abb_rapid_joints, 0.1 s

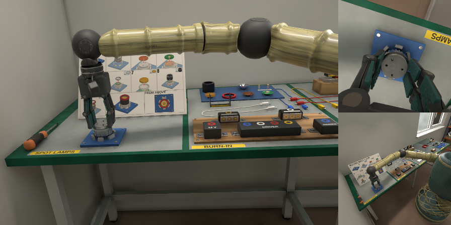R joints 99 -1 87 62 100 92 -79, 830 239 65, 0 0 -100, 62 79 0, 48. Torso joints 397. Base. Camera 62 479 367, 79 -51 -35, -56 -82 -7
MoveAbsJ [99.3,-1.2,87.0,62.4,99.6,91.6,-78.5], vmax, fine, tool0;
g_MoveTo 48.5;
Set_torso [397.3];
Set_base [0.0,0.0,0.0];

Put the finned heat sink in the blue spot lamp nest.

MoveAbsJ [98.9,-1.2,86.8,62.4,99.5,91.2,-78.4], vmax, fine, tool0;
g_MoveTo 42.7;
Set_base [0.3,0.0,0.0];
